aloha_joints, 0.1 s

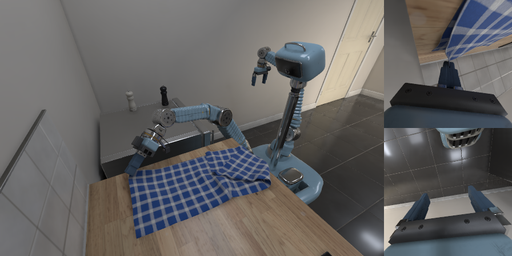R joints -12 12 16 63 -23 114 21, 425 -202 931, 0 0 -100, 0 100 0, 94. L joints 69 6 -38 53 -12 47 -4, -101 841 961, -45 73 -51, -88 -25 41, 2. Torso joints 238. Camera -575 806 1405, 77 -33 -55, -41 -91 -4
[1.208, 0.101, -0.670, 0.933, -0.213, 0.815, -0.062, 0.02, -0.205, 0.203, 0.287, 1.108, -0.398, 1.981, 0.359, 1.00, 0.238]

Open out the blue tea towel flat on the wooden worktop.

[1.166, 0.097, -0.670, 0.989, -0.286, 0.798, 0.003, 0.00, -0.205, 0.203, 0.287, 1.108, -0.398, 1.981, 0.359, 1.00, 0.238]
